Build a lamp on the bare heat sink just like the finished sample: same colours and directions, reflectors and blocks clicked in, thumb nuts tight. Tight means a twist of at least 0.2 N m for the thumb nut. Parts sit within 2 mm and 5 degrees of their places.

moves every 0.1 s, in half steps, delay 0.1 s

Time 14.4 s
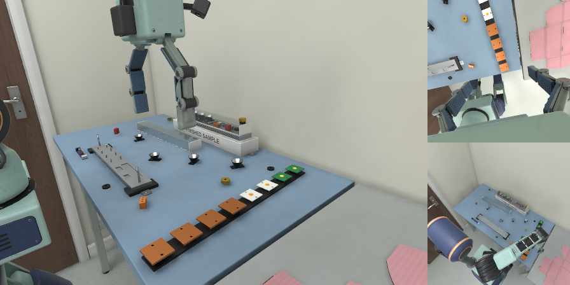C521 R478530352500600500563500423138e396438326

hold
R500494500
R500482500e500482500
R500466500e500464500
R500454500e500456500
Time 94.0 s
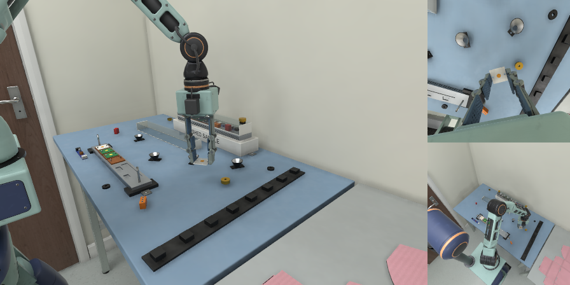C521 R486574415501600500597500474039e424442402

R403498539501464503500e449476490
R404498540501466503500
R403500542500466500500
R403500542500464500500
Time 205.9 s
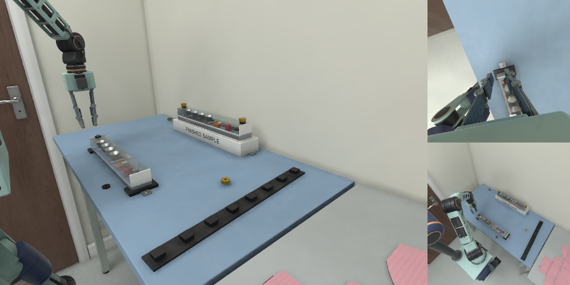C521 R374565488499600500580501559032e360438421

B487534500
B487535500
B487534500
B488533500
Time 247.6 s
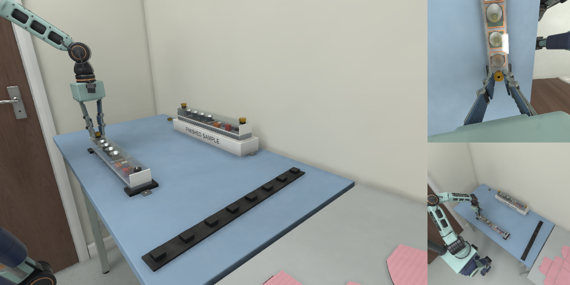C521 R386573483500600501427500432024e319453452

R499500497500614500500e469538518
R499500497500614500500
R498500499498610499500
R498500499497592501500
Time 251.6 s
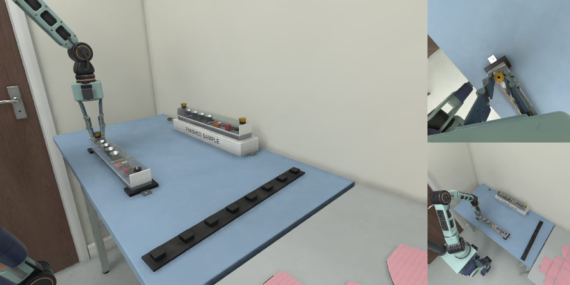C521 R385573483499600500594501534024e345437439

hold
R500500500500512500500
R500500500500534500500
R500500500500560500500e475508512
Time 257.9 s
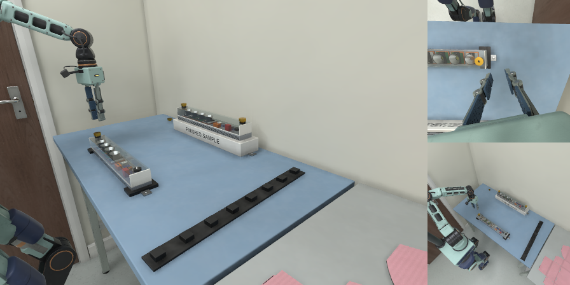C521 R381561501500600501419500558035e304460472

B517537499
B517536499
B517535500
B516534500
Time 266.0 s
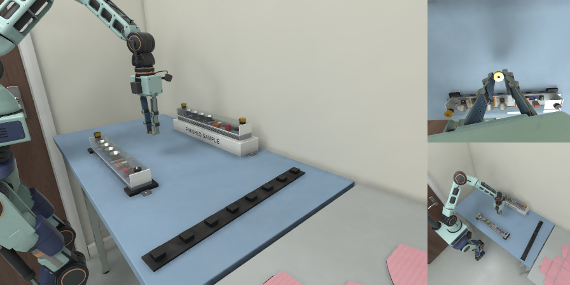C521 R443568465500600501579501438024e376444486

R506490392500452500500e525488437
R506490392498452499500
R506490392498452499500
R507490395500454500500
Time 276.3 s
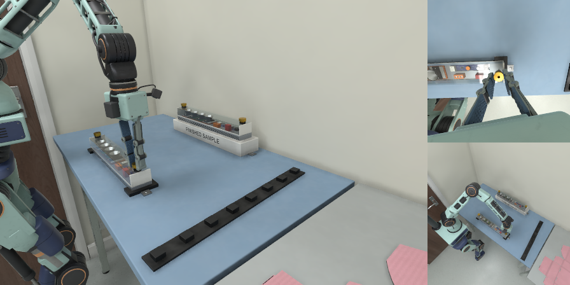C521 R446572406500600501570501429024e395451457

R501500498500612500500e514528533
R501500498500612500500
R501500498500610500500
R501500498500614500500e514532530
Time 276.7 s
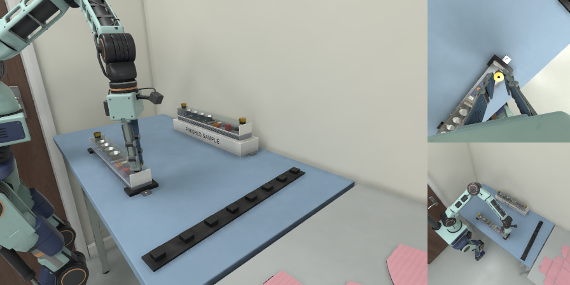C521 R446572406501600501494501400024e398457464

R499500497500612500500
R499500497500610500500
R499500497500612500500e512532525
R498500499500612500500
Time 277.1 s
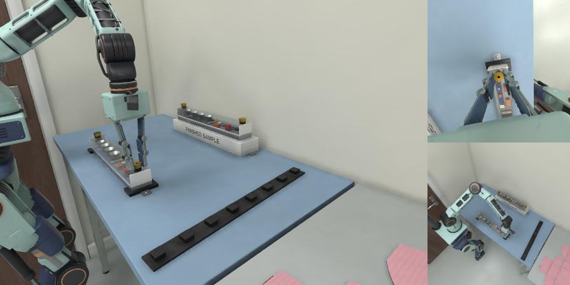C521 R446572406501600500421501439024e400463470

R498500499500612500500e510532521
R498500499500612500500
R498500499500614500500
R498500499500612500500e508532517
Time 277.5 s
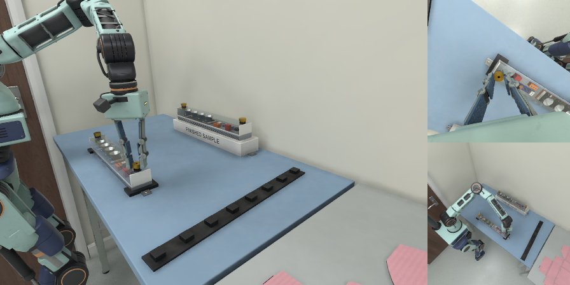C521 R446573406501600500402501520024e402470475

R498500499500612500500
R498500499500612500500
R498500499500614500500e508530513
R500500500500612500500
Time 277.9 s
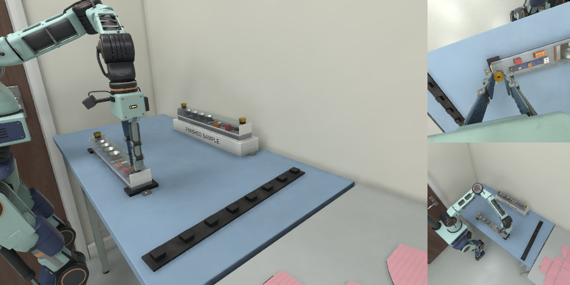C521 R446573406501600500450500587024e404476478

R500500500502612501500e506528509
R500500500502610501500
R500500500500588500500
R500500500500566500500
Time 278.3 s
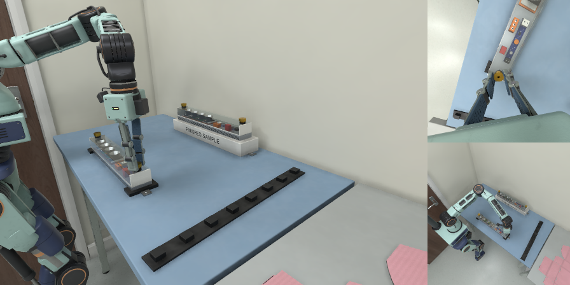C521 R446573406500600500532499595024e405482481

R500500500500538500500
hold
hold
R500500500500500500510
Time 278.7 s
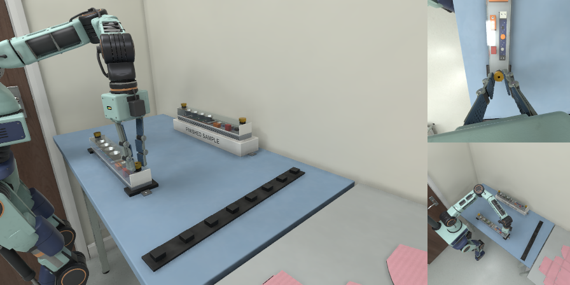C521 R446573406500600500560499580024e405483481

R500500500500500500509
hold
hold
R500500500500496500500e502506501
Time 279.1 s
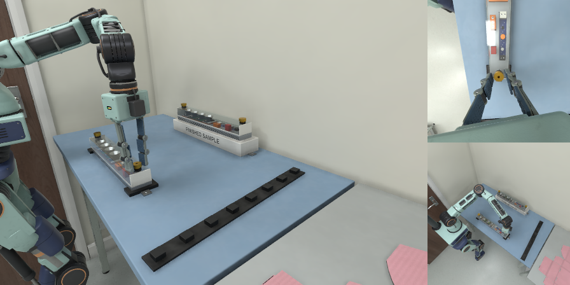C521 R446573406500600500560499580033e405483481

R500500500500474500500e501504503
R500500500500446500500
R498500499500420500500
R498500499500400500500e496480492
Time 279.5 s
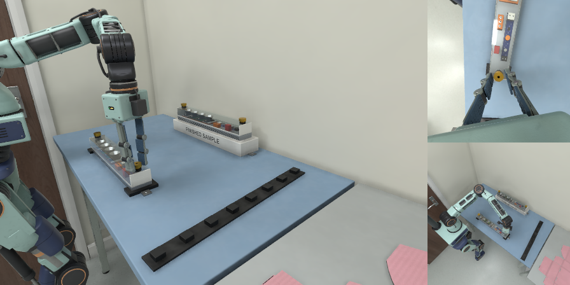C521 R446573406500600500542499591033e405482481

R500500500500390500500
R500500500500388500500e494478494
R501498498500386500500
R500500500500388500500
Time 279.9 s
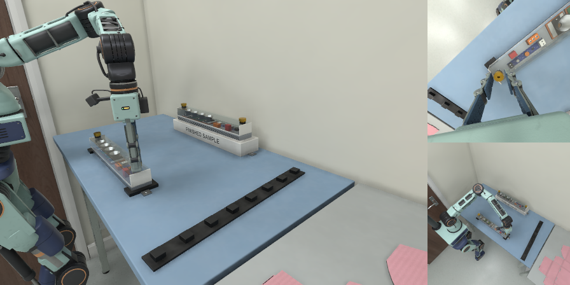C521 R446573406500600500464500593033e404477479

R500500500500390500500e493474488
R500500500500388500500
R501500498500386500500e493474486
R501500498498388499500
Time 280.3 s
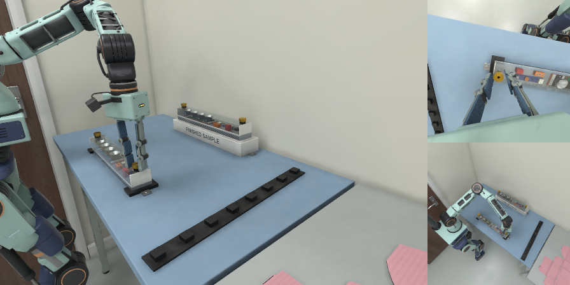C521 R446573406500600500403500525033e403470475

R502500501500388500500e490470482
R500500500500388500500
R501500498500388500500e491472477
R500498500500386500500
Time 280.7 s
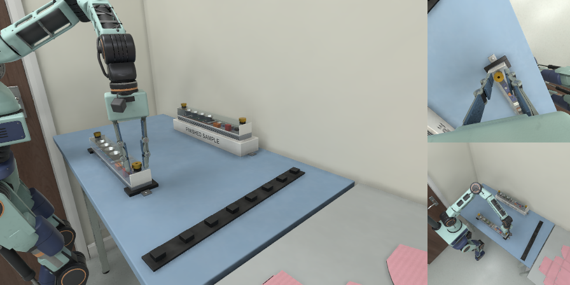C521 R446573406501600500412501453033e401465471

R501498503500390500500e489472476
R502500501500390500500
R500500500500388500500e490476472
R500500500500388500500
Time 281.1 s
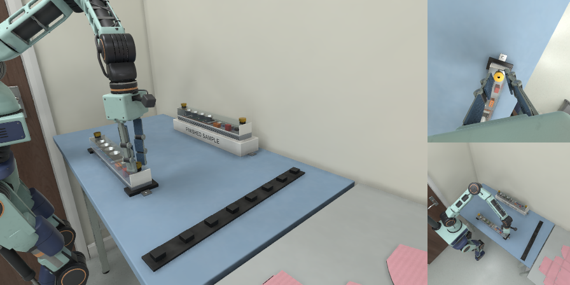C521 R446573406501600501478501403033e399458466

R499500502500386500500
R499500502500386500500e489476469
R499500502500388500500
R501500503500388500500
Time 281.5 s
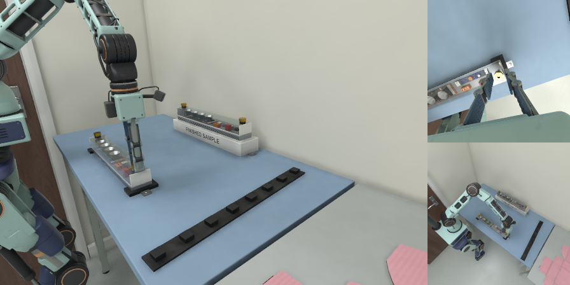C521 R446573406500600501559501419033e396453459

R500500500500388500500e488480468
R498498499500392500500
R500498500501412498500
R500500500501432498482
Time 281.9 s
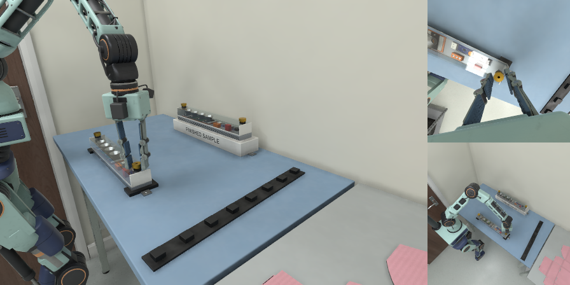C521 R446573406500600501600500499033e392447450

R500500500500464500500
hold
R500500500
R500500500500500500500
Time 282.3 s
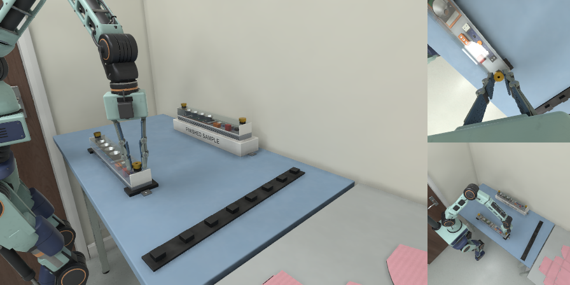C521 R446573406500600501598500522025e392447448

Re502502508
R500500500500504500500
R500500500500526500500
R500500500500554500500
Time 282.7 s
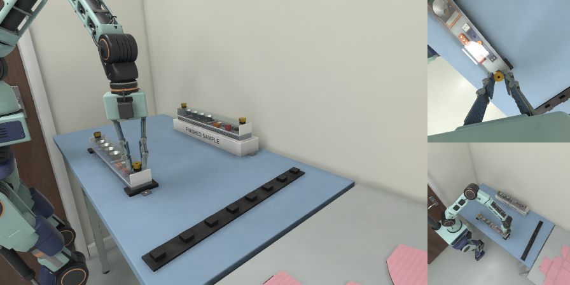C521 R446573406500600501598500521024e392447449

R500500500500582500500
R500500500500602500500e513518535
R500500500500612500500
R500500500499612502500
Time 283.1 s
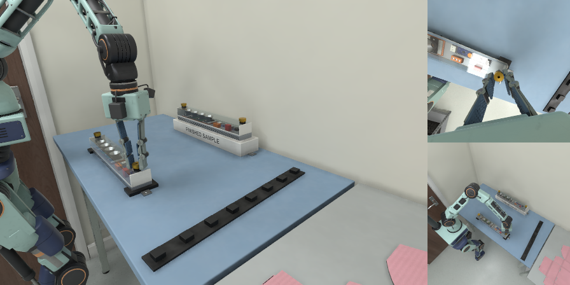C521 R446573406500600501594500465024e394449454

R501500498499610502500e515526536
R501500498500612500500
R501500498500612500500e514528533
R501500498500612500500
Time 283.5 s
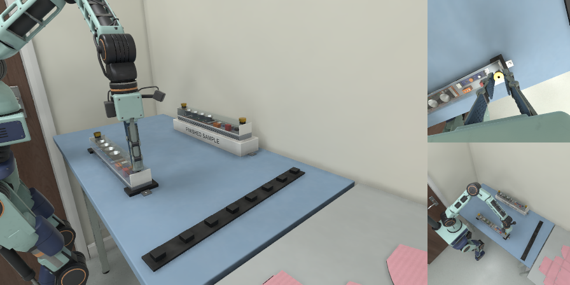C521 R446573406501600501535501406024e397454461

R501500498502612501500
R501500498502612501500e513532528
R499500497500612500500
R499500497500612500500
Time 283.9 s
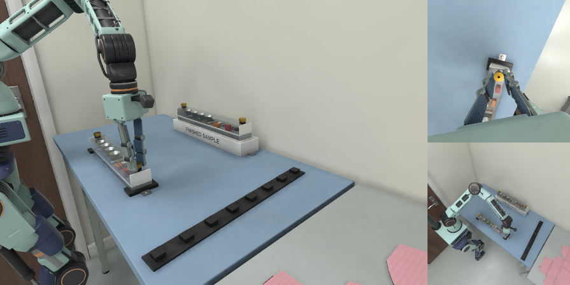C521 R446573406501600501453501412024e400461468

R498500499500614500500e511532527
R498500499500612500500
R498500499500612500500
R498500499500612500500e508532520
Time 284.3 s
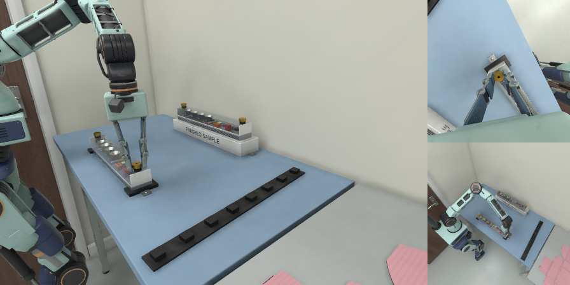C521 R446573406501600501403501477024e402467473

R498500499500610500500
R498500499499612502500
R498500499499614502500e508532517
R498500499500612500500
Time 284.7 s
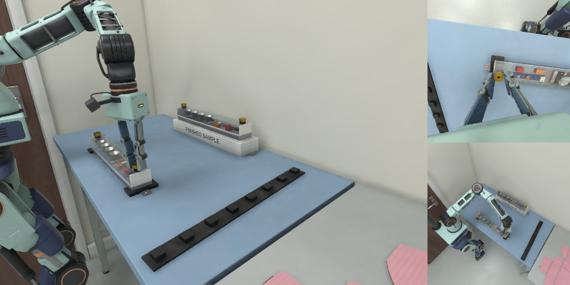C521 R446573406501600500419500559024e403473477

R498500499500612500500e507530512
R500500500502612501500
R500500500502614501500e506526509
R500500500502610501500
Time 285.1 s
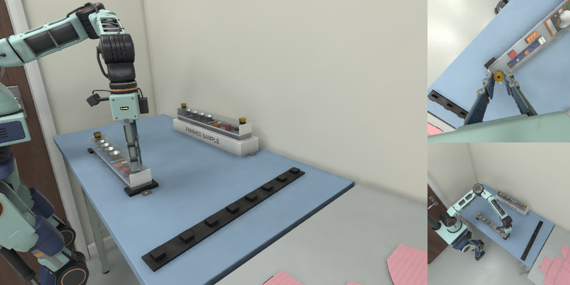C521 R446573406501600500490500599024e405479480

R500500500500592500500
R500500500500568500500e502516504
R500500500500536500500
R500500500500512500500
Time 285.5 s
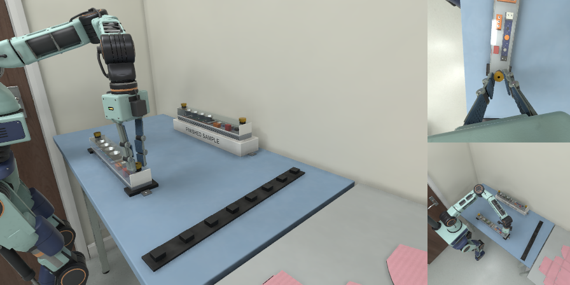C521 R446573406500600500558500581024e405484482

hold
hold
R500500500500500500510
R500500500500500500508
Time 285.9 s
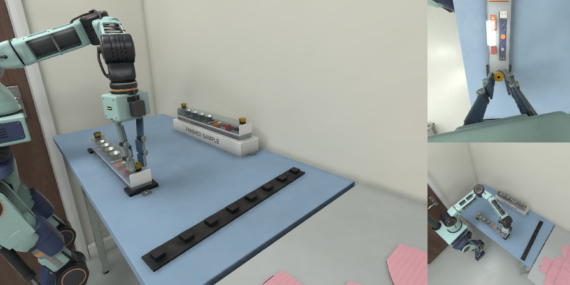C521 R446573406500600500560500580024e405484482

hold
hold
R500500500500486500500
R500500500500462500500
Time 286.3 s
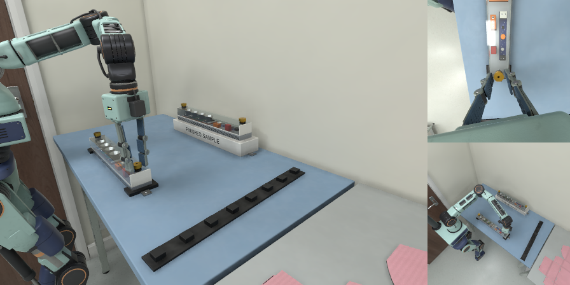C521 R446573406500600500560500580032e405484482

R498500499500434500500e499488494
R500500500500406500500
R500500500500392500500e497482493
R498500499500388500500
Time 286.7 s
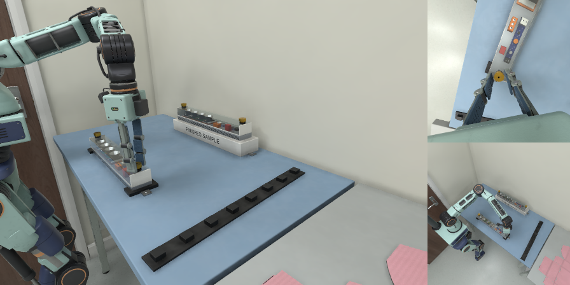C521 R446573406500600500506500600032e405480480

R500500500500386500500e495474489
R501498498500388500500
R500500500500390500500e494476487
R500500500500388500500
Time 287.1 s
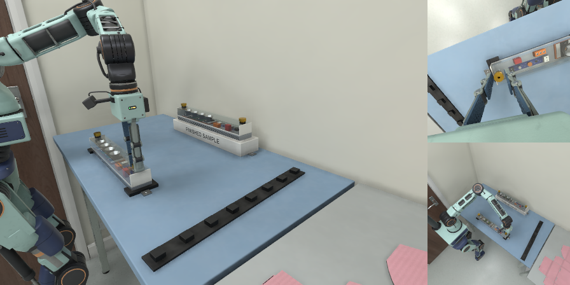C521 R446573406500600500436500577032e404475478

R501500498500390500500e493474486
R501498498500390500500
R500500500500390500500e492472483
R502498501500388500500
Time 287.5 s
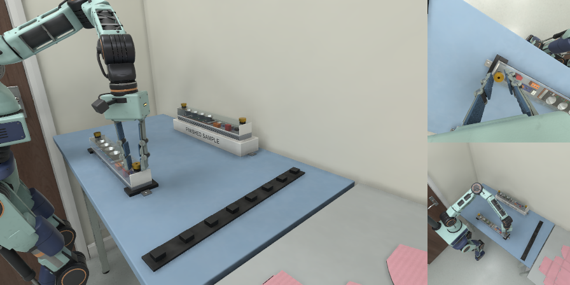C521 R446573406500600500400500492032e402468473

R502500501500390500500e492472480
R502500501500388500500
R500500500500390500500e491472477
R500500500500390500500
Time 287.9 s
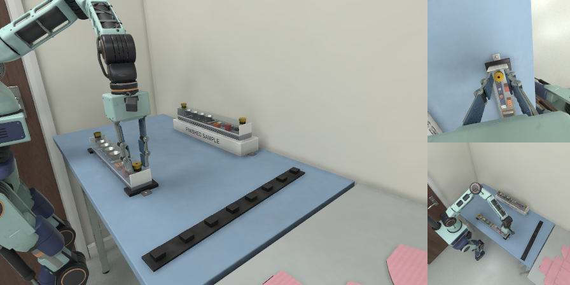C521 R446573406500600500432500427032e400463470

R500500500500388500500e489474473
R500500500500388500500
R499500502500388500500e488474471
R501498503500388500500
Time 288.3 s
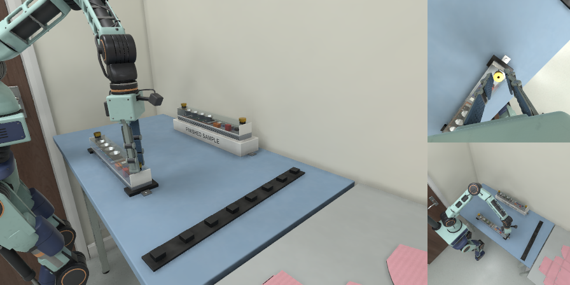C521 R446573406500600501521501402032e397455462

R500498500500390500500e488476471
R500500500500388500500
R499500502500388500500
R500500500500388500500e488480468
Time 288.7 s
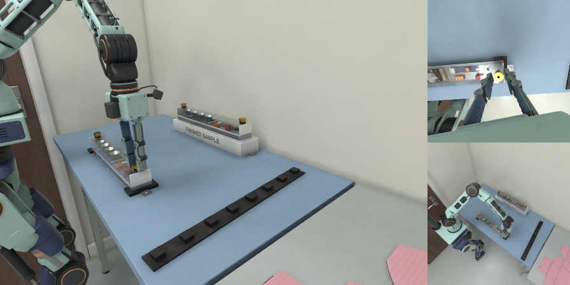C521 R446573406500600501587501450032e394450455

R500500500501400498500
R500500500501420498500
R498500499500448500482
R500500500500478500500
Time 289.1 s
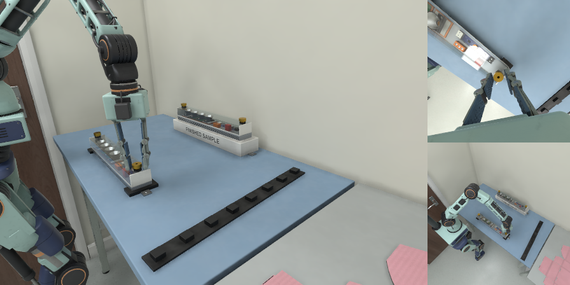C521 R446573406500600501599500512032e393447450

hold
R500500500500500500500
hold
hold
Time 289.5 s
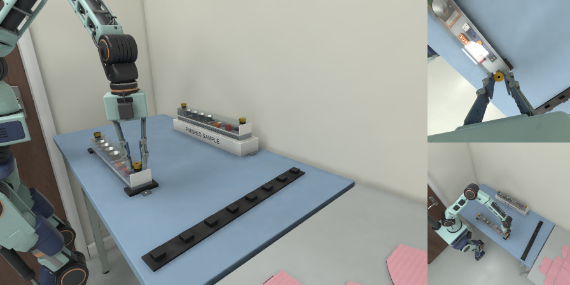C521 R446573406500600501598500522024e392447449

R500500500500514500500
R500500500500540500500e506508520
R500500500500568500500
R500500500500592500500
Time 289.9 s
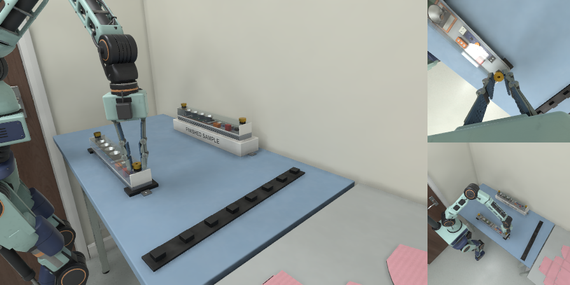C521 R446573406500600501600500501024e393449452

R500500500500608500500
R500500500499612502500e515524539
R501500498499610502500
R501500498500610500500e515528536
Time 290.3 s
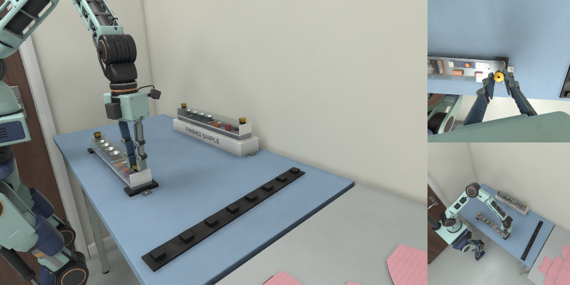C521 R446573406501600501577500437024e395452457

R501500498500610500500
R501500498500612500500
R501500498502610501500e514530530
R499500497502612501500
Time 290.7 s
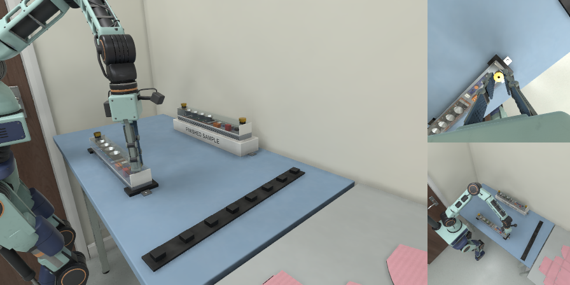C521 R446573406501600501504501400024e398457464

R499500497500612500500
R499500497500612500500e511530527
R499500497500614500500
R498500499500612500500
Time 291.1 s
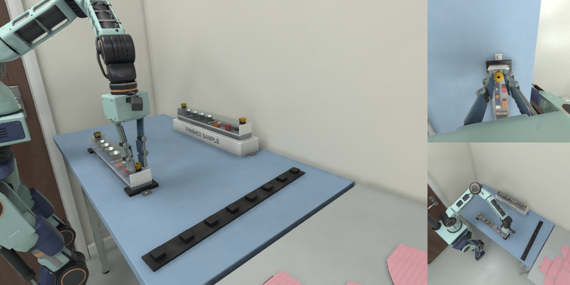C521 R446573406501600501428501431024e401464471

R498500499500614500500e510534521
R498500499500612500500
R498500499500610500500
R498500499500610500500e509530515
